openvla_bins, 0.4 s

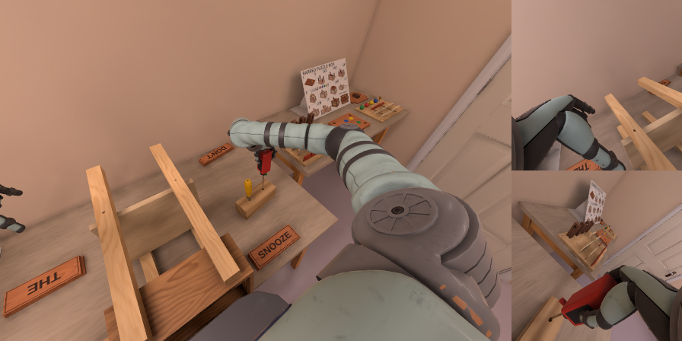R 32 -44 776, -1 68 74, 82 -42 39, 37, tips 13 16 105, 17 65 105, 3 66 106. L -446 71 374, 28 45 85, 64 57 -51, 60, tips 13 10 103, 13 -88 104, 5 -36 62. Base. Head -37 45. Camera 1510, 1 -69 -72

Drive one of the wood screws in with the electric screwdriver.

129 117 118 128 122 122 69 128 128 128 128 128 128 128 128 128 128 127 127 128 128 128 190 128 128 128 128 128 128 128 128 128 128 128 128 128 128
